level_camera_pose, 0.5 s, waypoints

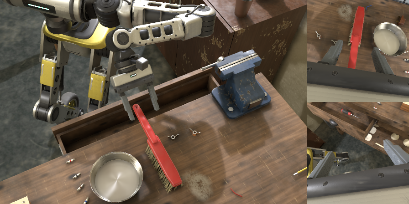R -511 748 723, 67 66 -34, -37 -10 -92, 110. L -17 848 536, 33 66 -68, -90 0 -44, 66. Camera 1862, 1 83 56, 100 -1 0
R372687431567566466463490408110 L496712384533566432410500456066

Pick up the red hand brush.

L496731385532569435410500455066
